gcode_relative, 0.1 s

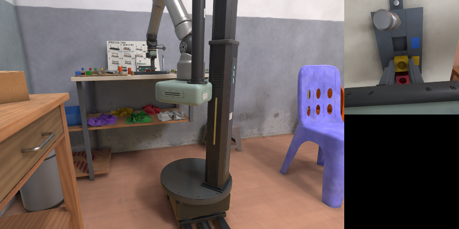R 471 -232 839, 1 0 -100, -72 69 0, 26. Base. Camera -423 909 876, 52 -81 -26, -84 -54 -1

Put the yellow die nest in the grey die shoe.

G91 G1 X0.0 Y0.0 Z-0.8 A0.0 B0.0 C0.0 S0.4
